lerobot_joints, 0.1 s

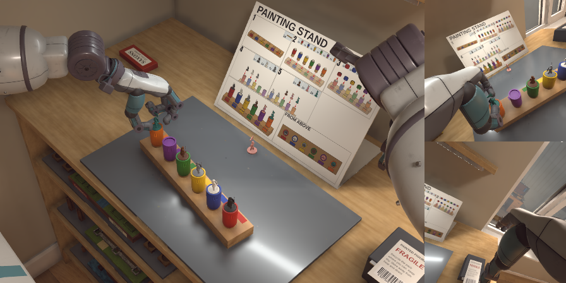R joints 105 55 -92 115 54 -74 72, 705 -207 400, 12 1 -99, 99 -10 12, 119, tips 21 -14 152, 30 130 154, 6 130 155. L joints 19 65 -26 111 58 -46 25, 589 358 93, 0 -21 -98, -98 18 -4, 13, tips 24 -34 133, 26 -81 136, 9 -54 90. Torso joints 560. Camera 55 -473 997, 46 55 -70, 76 -64 0
{"right_j1.pos": 105.5, "right_j2.pos": 55.1, "right_j3.pos": -91.5, "right_j4.pos": 115.4, "right_j5.pos": 54.4, "right_j6.pos": -74.4, "right_j7.pos": 71.7, "right_grip.pos": 100, "right_thumb_x.pos": 21.3, "right_thumb_y.pos": -13.6, "right_thumb_z.pos": 151.9, "right_index_x.pos": 29.9, "right_index_y.pos": 129.6, "right_index_z.pos": 153.6, "right_middle_x.pos": 5.8, "right_middle_y.pos": 130.3, "right_middle_z.pos": 154.5, "left_j1.pos": 19.4, "left_j2.pos": 64.7, "left_j3.pos": -25.9, "left_j4.pos": 110.9, "left_j5.pos": 57.6, "left_j6.pos": -46.2, "left_j7.pos": 25.1, "left_grip.pos": 11, "left_thumb_x.pos": 24.2, "left_thumb_y.pos": -34.2, "left_thumb_z.pos": 132.8, "left_index_x.pos": 25.7, "left_index_y.pos": -81.1, "left_index_z.pos": 136.0, "left_middle_x.pos": 8.5, "left_middle_y.pos": -53.9, "left_middle_z.pos": 90.0, "t1.pos": 560.5}

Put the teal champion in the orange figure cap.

{"right_j1.pos": 105.5, "right_j2.pos": 55.1, "right_j3.pos": -91.5, "right_j4.pos": 115.4, "right_j5.pos": 54.4, "right_j6.pos": -74.4, "right_j7.pos": 71.7, "right_grip.pos": 100, "right_thumb_x.pos": 21.2, "right_thumb_y.pos": -13.5, "right_thumb_z.pos": 151.9, "right_index_x.pos": 30.0, "right_index_y.pos": 129.5, "right_index_z.pos": 153.6, "right_middle_x.pos": 5.7, "right_middle_y.pos": 130.2, "right_middle_z.pos": 154.5, "left_j1.pos": 19.6, "left_j2.pos": 64.6, "left_j3.pos": -26.0, "left_j4.pos": 110.7, "left_j5.pos": 57.6, "left_j6.pos": -46.3, "left_j7.pos": 25.0, "left_grip.pos": 11, "left_thumb_x.pos": 24.3, "left_thumb_y.pos": -33.6, "left_thumb_z.pos": 132.9, "left_index_x.pos": 25.4, "left_index_y.pos": -81.2, "left_index_z.pos": 135.9, "left_middle_x.pos": 8.5, "left_middle_y.pos": -53.9, "left_middle_z.pos": 91.0, "t1.pos": 560.4}
